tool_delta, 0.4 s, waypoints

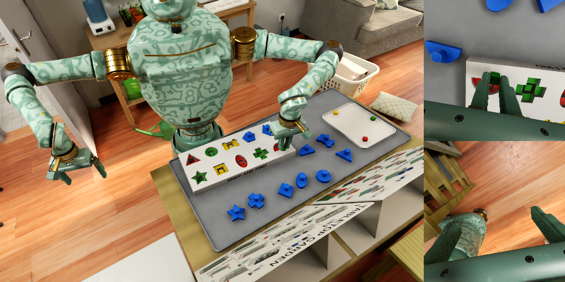R -494 668 488, 0 100 0, -98 0 -18, 110. L 205 711 617, 0 100 0, -96 0 -28, 15. Base. Camera 789, -7 73 68, 100 9 0

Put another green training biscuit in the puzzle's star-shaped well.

R500500500500500500500 L501645500500500495499 B500500500
